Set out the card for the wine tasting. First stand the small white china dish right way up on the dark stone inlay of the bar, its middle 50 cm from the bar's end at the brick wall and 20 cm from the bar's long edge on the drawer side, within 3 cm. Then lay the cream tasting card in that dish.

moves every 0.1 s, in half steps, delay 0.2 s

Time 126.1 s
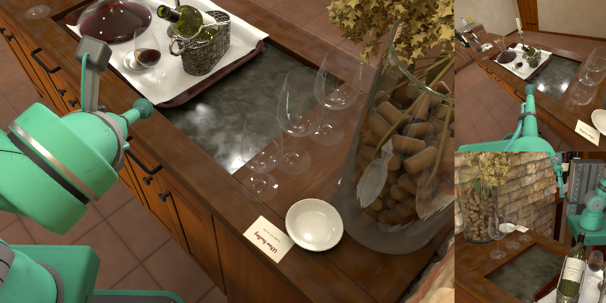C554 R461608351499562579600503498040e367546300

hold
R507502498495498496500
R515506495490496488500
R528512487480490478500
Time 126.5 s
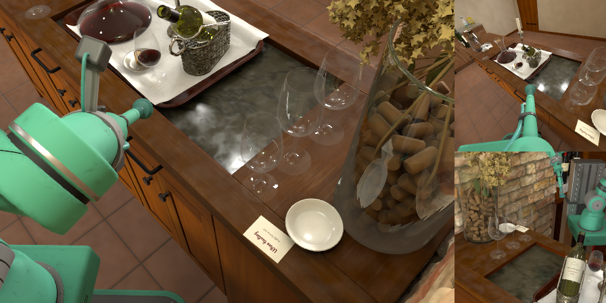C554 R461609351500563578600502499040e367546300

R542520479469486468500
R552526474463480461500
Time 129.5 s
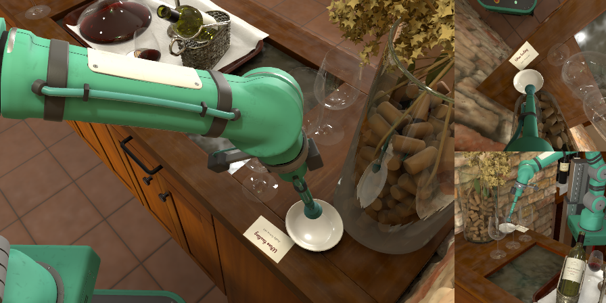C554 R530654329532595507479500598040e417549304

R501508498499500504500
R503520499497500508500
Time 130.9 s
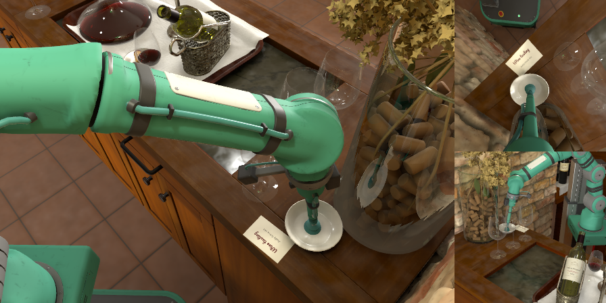C554 R533670328517598503479500598000e434556308

R492464499502500494500
R492442499501500490500
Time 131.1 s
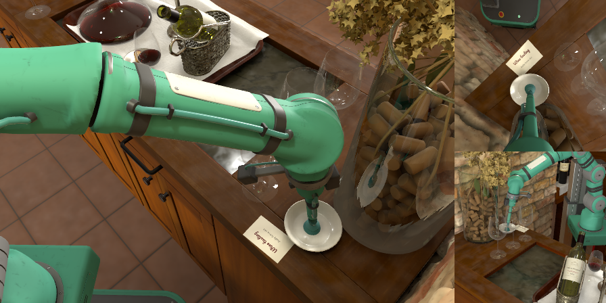C554 R532670328517598504479500598000e433555307

R492444499501500490500
R494460500501500492500
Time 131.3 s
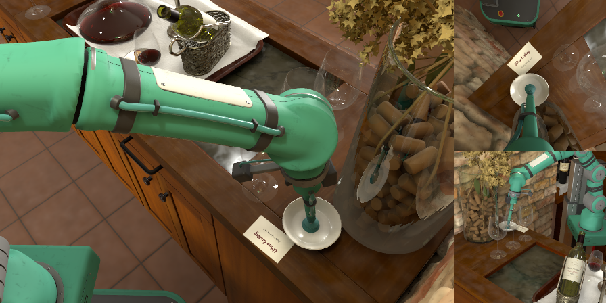C554 R531663328521598504479500598000e428553306

R499480502
R501494503
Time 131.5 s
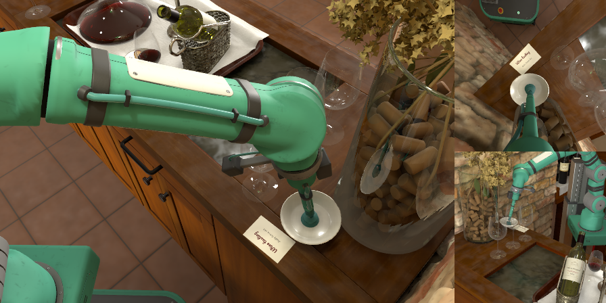C554 R530659327524597505479500598000e424551305

hold
R502500501
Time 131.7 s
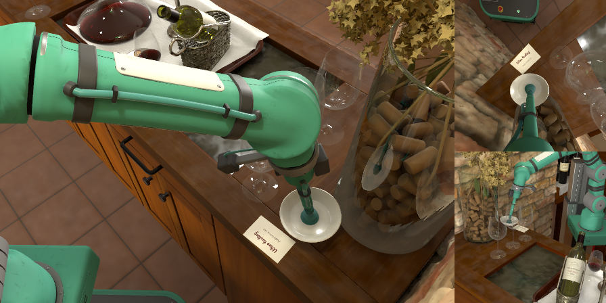C554 R530658328524597505479500598000e424551305

R502500501501500498500
hold
R494494498
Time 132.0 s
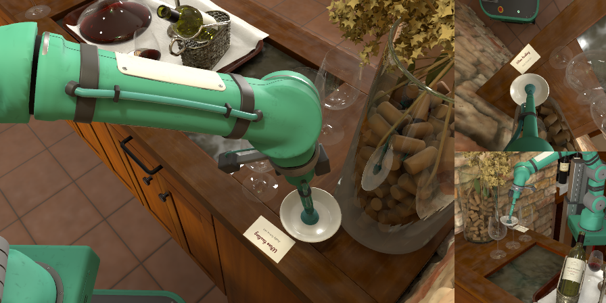C554 R530658328524597505479500598000e423551305

R479486493
R459480483501500496500
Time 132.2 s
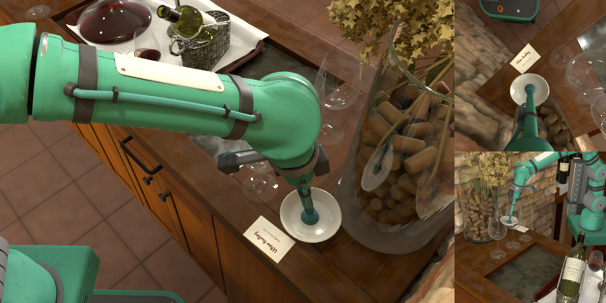C554 R530658327525597505479500598000e423550305

R439484476501500492500
R422490474502500488500
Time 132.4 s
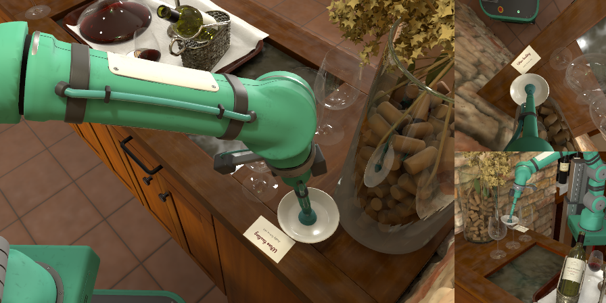C554 R527656326525597505479500598000e417548304

R414494484502500488500
R410498496501500490500
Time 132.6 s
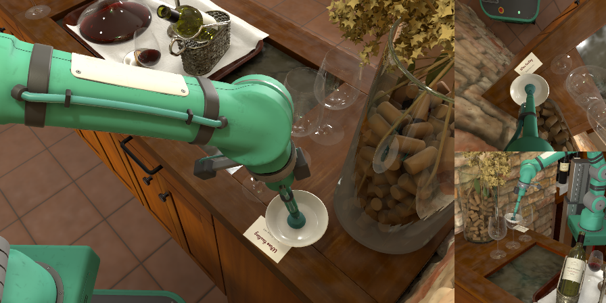C554 R519655323529595506479500598000e406546301

R407500511501500496500
R403502527504498501500
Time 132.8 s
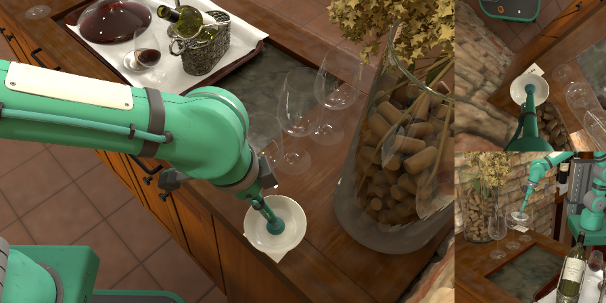C554 R509654321534594507479500598000e393545299

R409500548505498504500
R418498564509498505500
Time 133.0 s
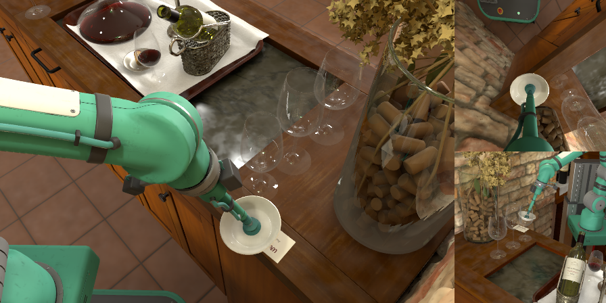C554 R498654323536593508479500598000e383545296

R431498580511498506500
R446500591511498506500
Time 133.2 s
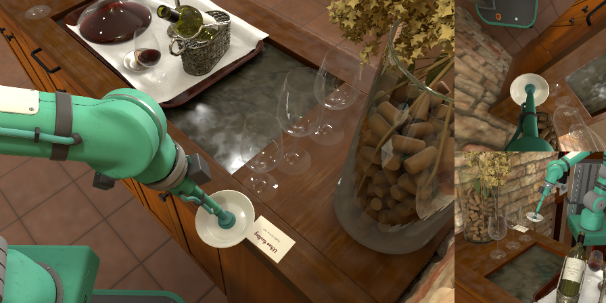C554 R488654328535593510479498598000e376546293

R466500602511498506500
R483500608511496506500
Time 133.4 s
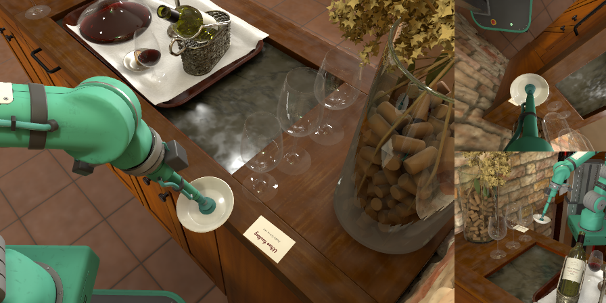C554 R480654337533593513478494597000e374547290

R503500611511496506500
R522500612511498504500
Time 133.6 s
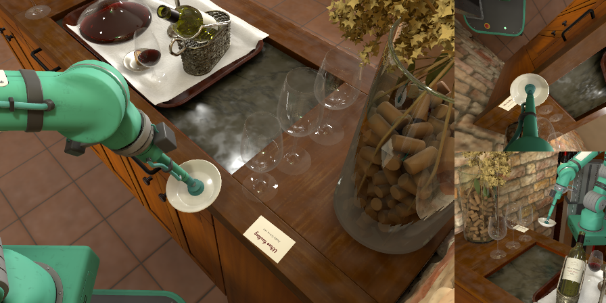C554 R476654348532593516478491597000e378546291

R536500608509498503500
R541500604505498504500
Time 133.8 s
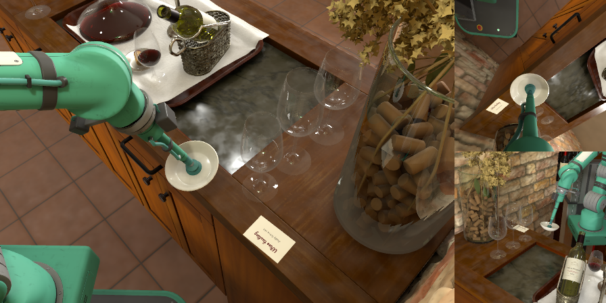C554 R477654360529594520477487596000e385546295

R541506593500500506500
R537512581496500511500
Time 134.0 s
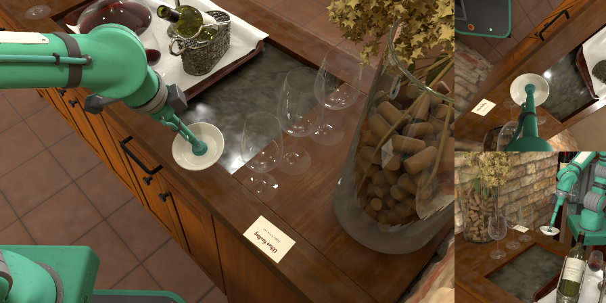C554 R481654371527594522477485596000e393545301

R533516573495498513500
R531526573493498513500
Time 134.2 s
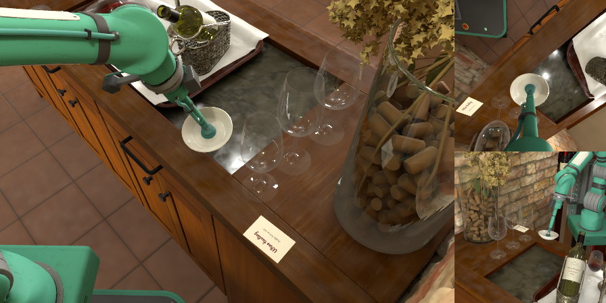C554 R484655381524595520477485596000e402547309

R531536573492500512500
R528546563492500510500
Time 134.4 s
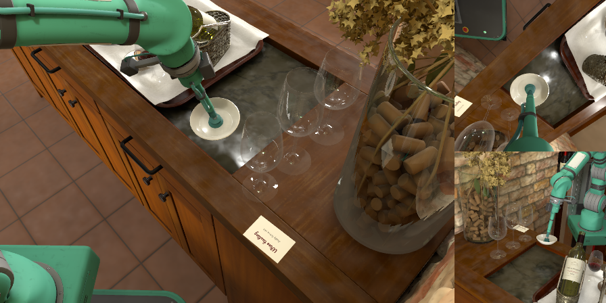C554 R488657389518597518478487597000e410549318

R521556548496500505500
R513556530
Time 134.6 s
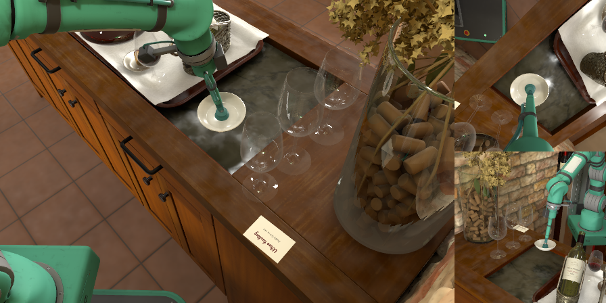C554 R491662397513598513478490597000e418553326

R507544515
R504532506
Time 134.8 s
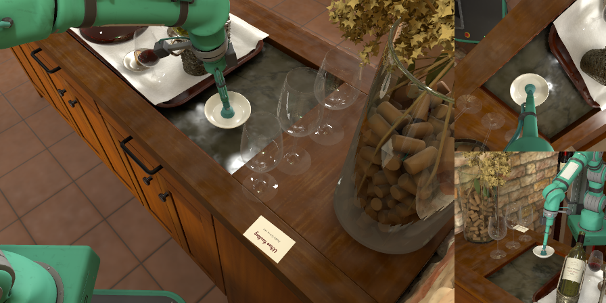C554 R493669401511599512478491597000e422556330

R503522503
R503514503500500500530
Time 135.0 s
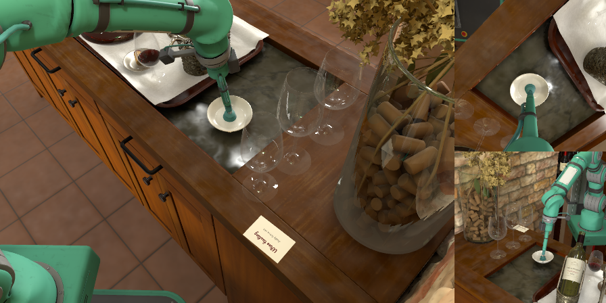C554 R493673402512599512478490597000e423557332

Re495514496
hold
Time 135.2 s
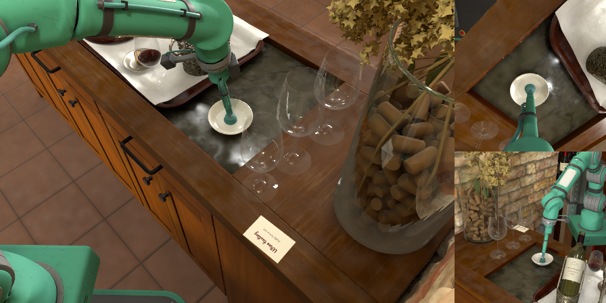C554 R494675402512598513478490597000e424558332

Re494508494
Re496506494
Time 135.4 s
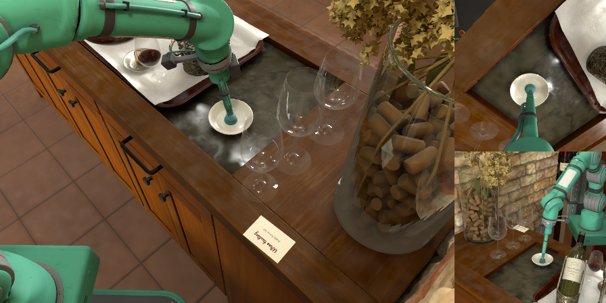C554 R494675403512599512478490597000e423559332

R499498497
hold
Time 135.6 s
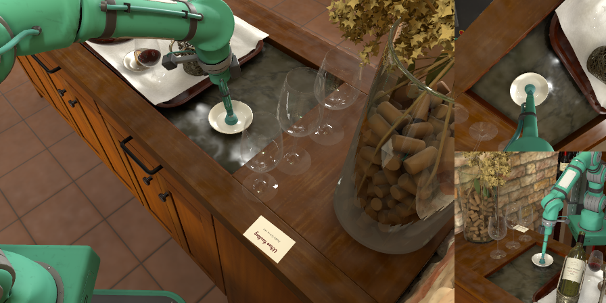C554 R494676403512599512478490597040e423559332

hold
hold
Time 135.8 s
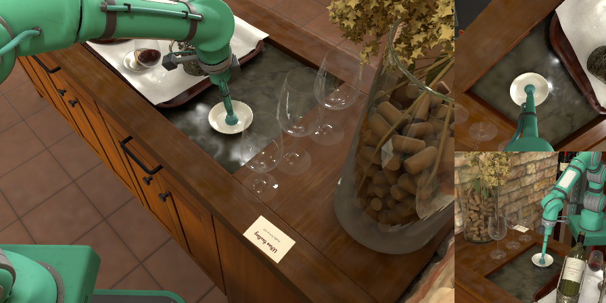C554 R494676403512599512478490597040e423559332

R497482497
R496460494
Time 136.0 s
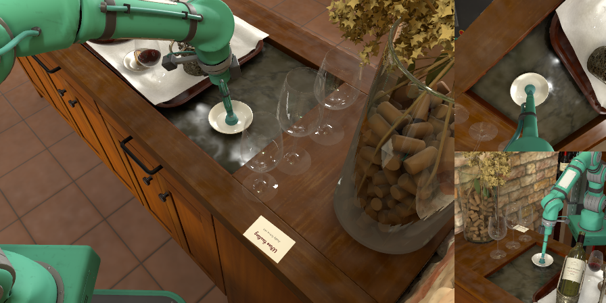C554 R494676403512599513478490597040e423559332

R493434485501500498500
R491420471501500496500
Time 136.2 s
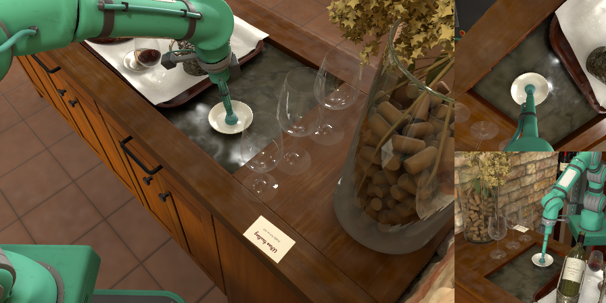C554 R493672402512598513478490597040e422558330

R487426453505500493500
R482444438510500489500
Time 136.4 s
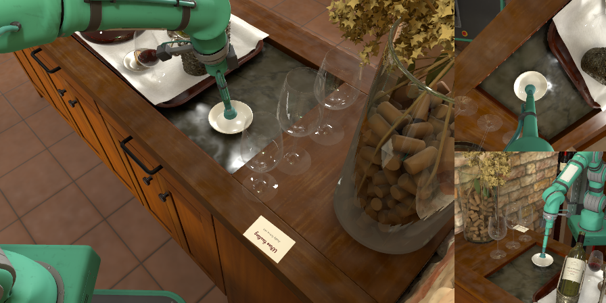C554 R493663399514598513478490597040e418554326

R481460429512500485500
R479470427510500484500
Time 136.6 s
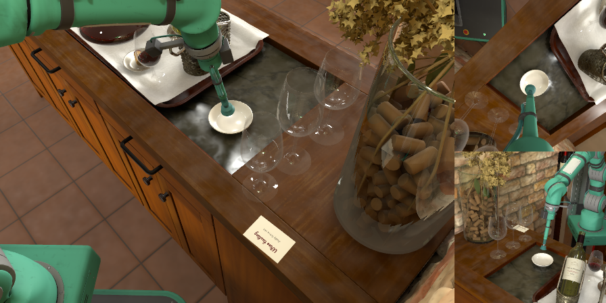C554 R491657392518597518478487597040e411550317

R480480425508502484500
R479488416502502488500
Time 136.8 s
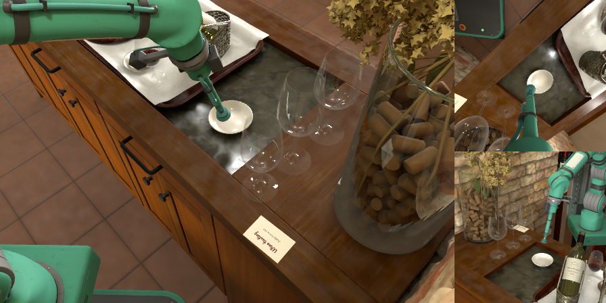C554 R489654384524595522477484596040e402548309

R475496404496502494500
R475498402492502497500
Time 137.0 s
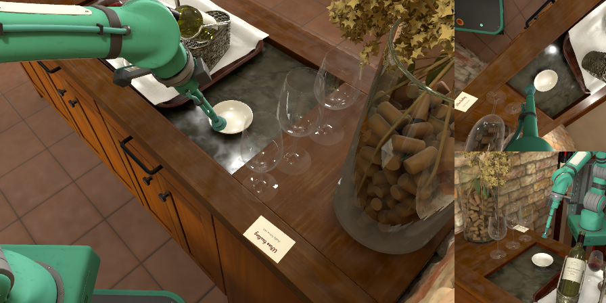C554 R486652375529593524476483596040e394547301

R478498401492502499500
R489500400490502499500
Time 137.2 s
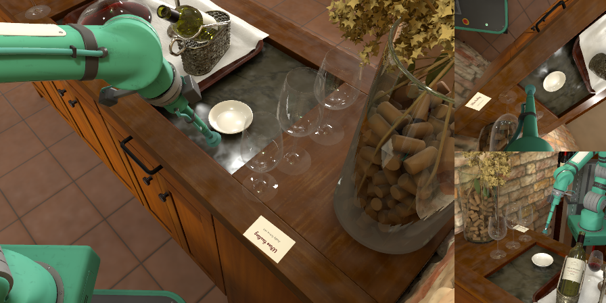C554 R484652364531593522477485596040e387547296

R504500400488502498500
R525498405488502498500
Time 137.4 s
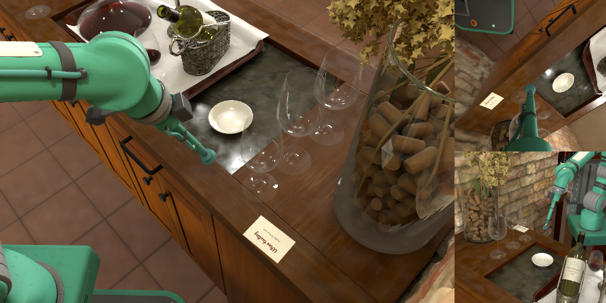C554 R482652353532593519477488597040e381547293

R546498412488502498500
R565500424487502500500
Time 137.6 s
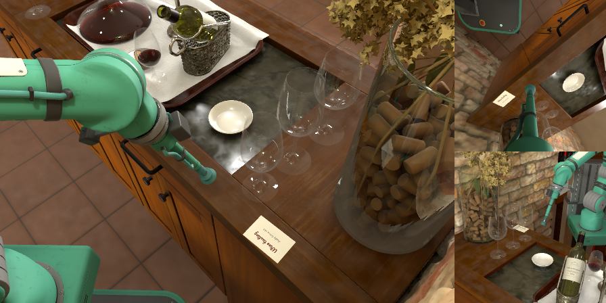C554 R485652342533593516477491597040e378547293

R577502434486502504500
R578506447488502504500
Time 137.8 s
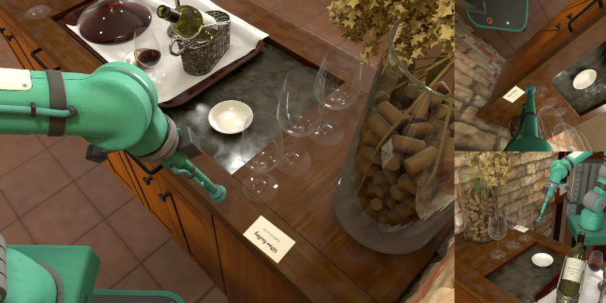C554 R492652333533594512478495597040e381547295

R572510458492502504500
R551514471
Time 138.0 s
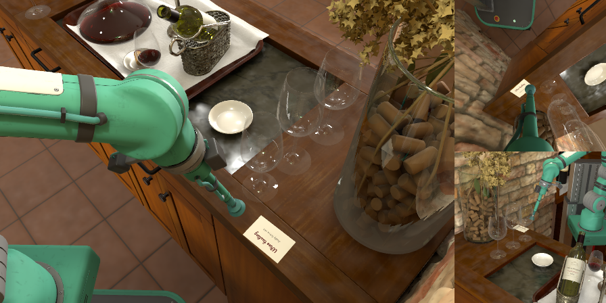C554 R501653327530595508478499598040e390546298

R527516484
R510510495
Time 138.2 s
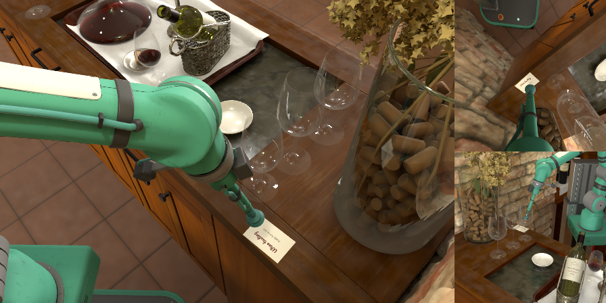C554 R507654324529595507479499598040e397546300

hold
hold
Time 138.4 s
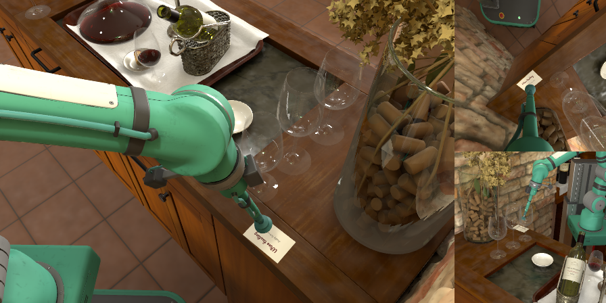C554 R508656323530595507479500598040e398547300

hold
R502514501498500506460
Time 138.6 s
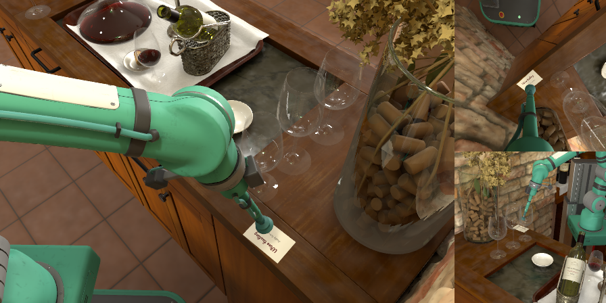C554 R508656323530595506479500598040e398547300

R506532502498500512500
R510552501497500516500
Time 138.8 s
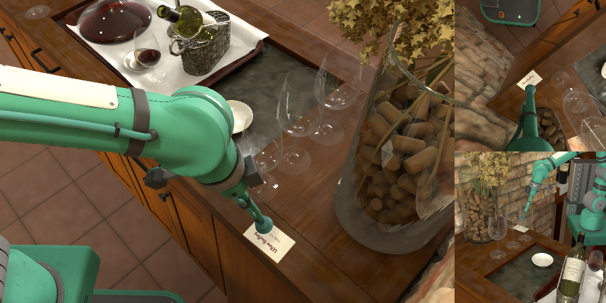C554 R508657323529596506479500598040e400547300

R512558502497500516500
R509552503499500510500
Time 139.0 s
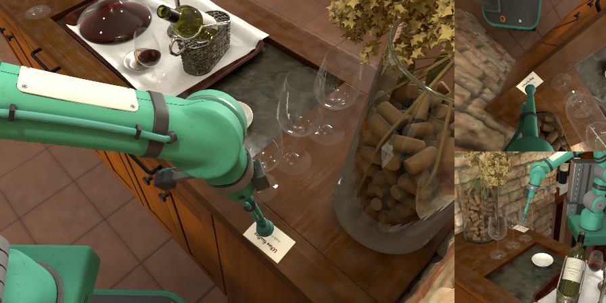C554 R509662323523597505479500598000e407548302

R508538503
R504522501500500500500
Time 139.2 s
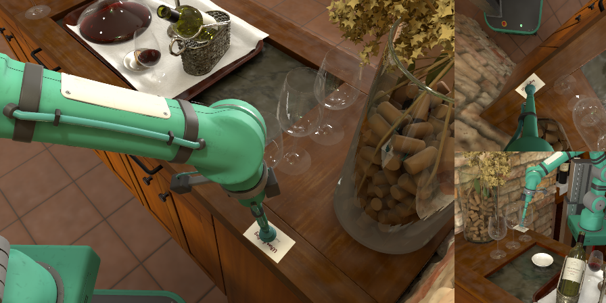C554 R511669323518598504479500598000e413550303

R502514501
R500514500
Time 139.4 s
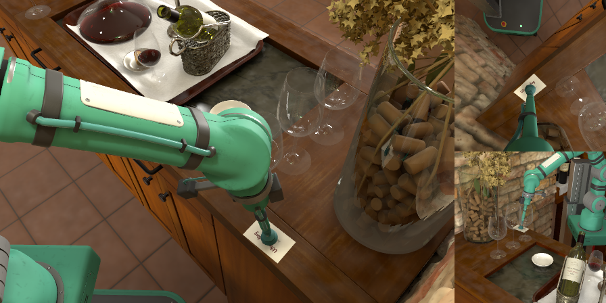C554 R511671323518598504479500598000e415550303

R500512500
R498504499
